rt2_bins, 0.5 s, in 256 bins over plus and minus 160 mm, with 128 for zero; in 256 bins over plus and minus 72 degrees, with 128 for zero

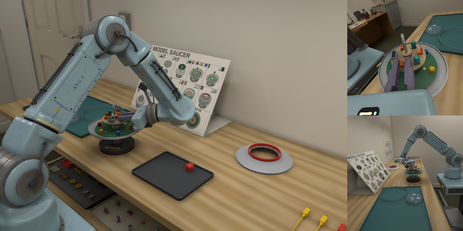R 458 108 123, -53 83 -17, 84 54 1, 11. Base. Camera -133 -666 552, 67 62 -41, 68 -74 0

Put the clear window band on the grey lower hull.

0 128 128 133 128 128 128 162 128 128 128
